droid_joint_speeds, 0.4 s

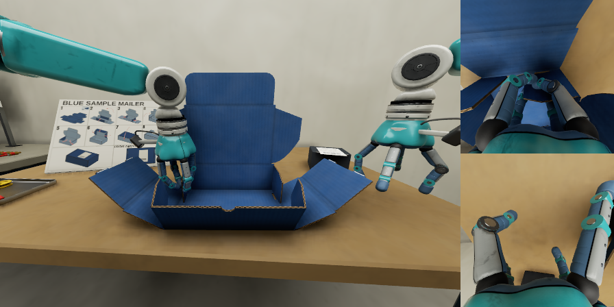R joints 84 73 -84 99 98 -78 5, 478 -343 70, -1 0 -100, 79 62 -1, 82, tips 0 -48 123, 95 0 109, 0 47 123, -92 0 112. L joints 90 41 -85 91 87 -75 -71, 513 120 43, 12 -1 -99, 76 65 9, 6, tips 0 -3 120, 9 0 122, 0 -22 126, -14 0 128. Torso joints 366. Base. Head 0 14. Camera 170 0 207, 97 0 -25, 0 -100 0

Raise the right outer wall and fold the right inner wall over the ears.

[0.08, -0.20, -0.10, -0.11, 0.00, 0.05, 0.03, 0.35, 0.000, 0.000, 0.000, 0.000, 0.000, 0.000, 0.000, 0.000, 0.000, 0.000, 0.000, 0.000, 0.01, 0.01, 0.00, 0.00, 0.01, -0.01, 0.00, 1.00, 0.000, 0.000, 0.000, 0.000, 0.000, 0.000, 0.000, 0.000, 0.000, 0.000, 0.000, 0.000, -0.005, 0.000, 0.000, 0.000, 0.00, 0.00]
